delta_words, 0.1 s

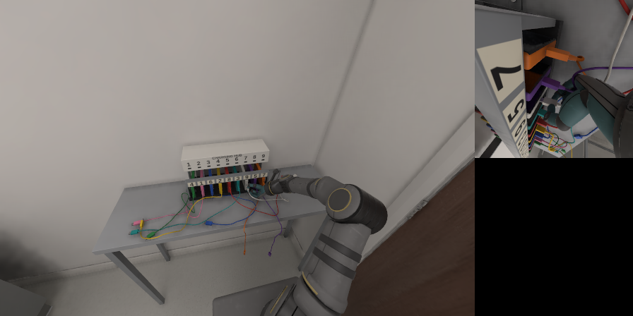R 45 588 549, -93 3 38, 1 100 -5, 2, tips 14 28 90, 15 49 92, 6 37 53. Base. Camera 1504, 0 59 81, 100 0 0

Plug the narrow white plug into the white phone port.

R right 1 near 3 tipaway 0 close 2t503516491i504484489m500500500 B500500500
